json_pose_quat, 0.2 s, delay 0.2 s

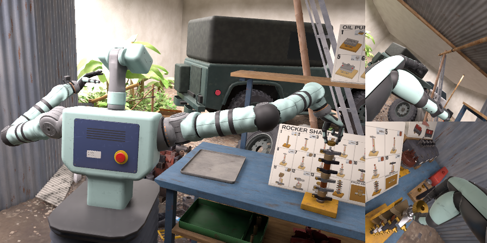R 206 -801 286, -1 -1 -100, -9 -100 2, 13, tips 13 21 104, 12 56 105, 6 37 53. L 482 253 430, 22 -97 15, -89 -26 -37, 81, tips 13 10 103, 18 -89 104, 3 -89 105. Base. Camera -983 -384 633, 96 13 -26, 15 -99 5
{"right": {"position": [0.206, -0.801, 0.286], "rotation": [0.008, 0.999, -0.046, -0.006], "gripper": 0.013, "thumb": [0.013, 0.021, 0.104], "index": [0.012, 0.056, 0.105], "middle": [0.006, 0.037, 0.053]}, "left": {"position": [0.482, 0.253, 0.430], "rotation": [0.353, 0.423, -0.497, 0.670], "gripper": 0.081, "thumb": [0.013, 0.010, 0.103], "index": [0.018, -0.089, 0.104], "middle": [0.003, -0.089, 0.105]}, "base": [0.000, 0.000, 0.000]}

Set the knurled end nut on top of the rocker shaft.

{"right": {"position": [0.206, -0.801, 0.273], "rotation": [0.013, 0.999, -0.046, -0.008], "gripper": 0.000, "thumb": [0.015, 0.037, 0.100], "index": [0.015, 0.040, 0.100]}, "left": {"rotation": [0.354, 0.423, -0.497, 0.671]}}
